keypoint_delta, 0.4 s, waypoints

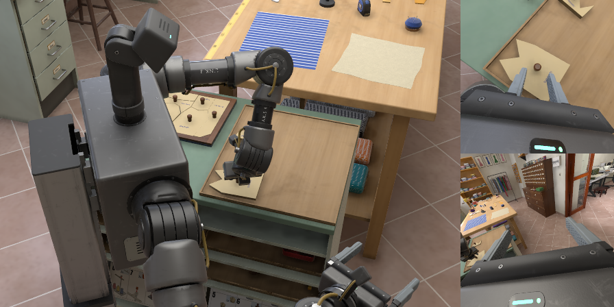R 275 839 671, 70 14 70, 71 -1 -71, 110. L 27 1217 1329, -8 80 59, 99 -1 14, 42. Base. Camera 2087, 0 65 76, 100 0 0

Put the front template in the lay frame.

R500500500 L499516513 B500500500
